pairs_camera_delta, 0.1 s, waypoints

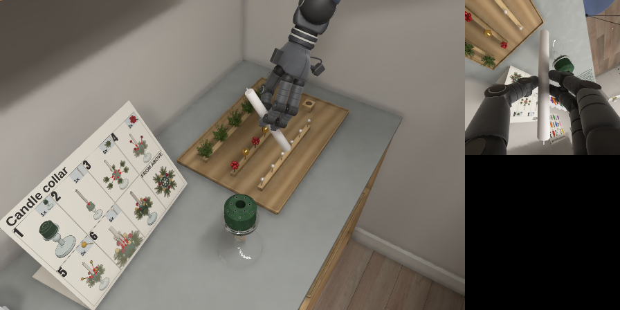R 82 -88 903, -36 86 36, 30 48 -83, 12, tips 0 -17 176, 15 19 178, -15 16 177. Base. Camera 898, 0 -68 -73

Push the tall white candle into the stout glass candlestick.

position x=-28 y=+40 z=-57 rotation rx=-5.4 ry=-26.6 rz=-5.6 grip=-12 thumb thumb_x=+0 thumb_y=+23 thumb_z=-11 index index_x=+0 index_y=-23 index_z=-10 middle middle_x=+0 middle_y=-19 middle_z=-8 | base forward=+0 left=+0 turn_left=+0.0
